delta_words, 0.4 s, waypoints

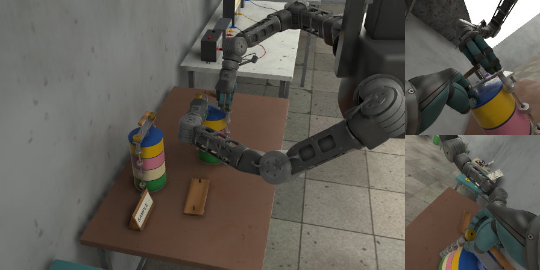R 87 849 1382, 0 100 1, -37 1 -93, 29, tips 15 25 125, 24 68 126, 6 68 126, -11 43 56. L -3 889 1386, 12 73 67, -13 68 -72, 0, tips 15 -46 120, 24 -49 125, 6 -51 126, -10 -41 63. Base. Camera 1125, -1 58 81, 100 1 0

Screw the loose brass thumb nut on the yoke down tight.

R right 1 near 2 ccw 36t500500500i500500500m500500500r501497507 L right 3 down 15 near 2 tipnear 1t500504502i499504498m499506498r500500499 B500500500
